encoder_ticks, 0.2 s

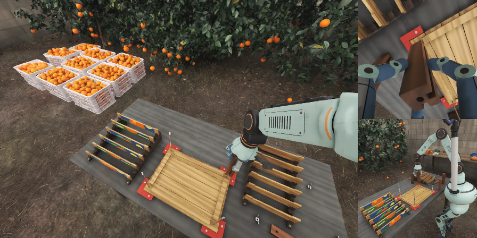R joints -20 17 113 -4 43 -97, 399 150 167, -1 0 -100, -50 86 0, 35, tips 0 -25 147, 22 12 146, -23 13 147. Torso joints 277. Base. Head 27 47. Camera 44 246 727, 61 31 -73, 45 -89 0
1817,2244,3334,2001,2537,945,35,0,-25,147,22,12,146,-23,13,147,277,0,0,2048,2351,2582

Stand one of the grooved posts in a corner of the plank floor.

1818,2277,3345,1997,2492,942,20,0,-21,145,18,10,145,-17,9,145,277,0,0,2048,2351,2582
